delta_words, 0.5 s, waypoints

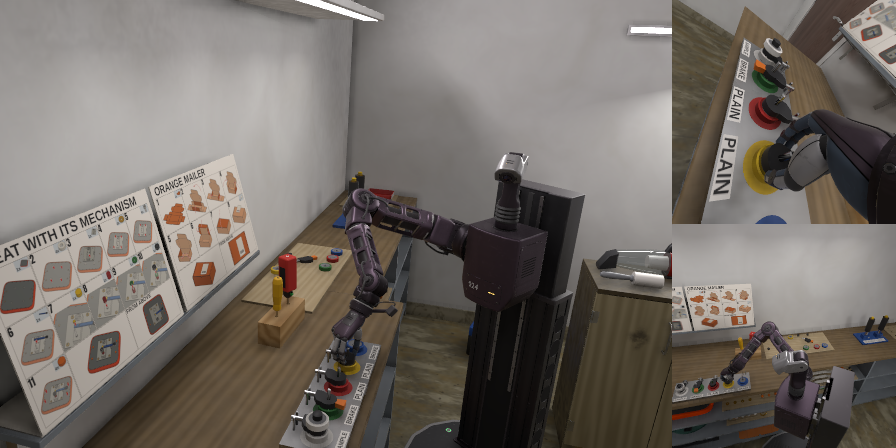R 63 764 1192, 0 100 1, -73 0 -69, 34, tips 12 14 105, 20 60 106, 5 63 105, -9 36 46, -18 35 42. Base. Camera 817, 1 32 95, 100 -4 0

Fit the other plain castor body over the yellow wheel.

R down 2 away 1 open 17t500493500i500511500m500507500r500499503l501498503
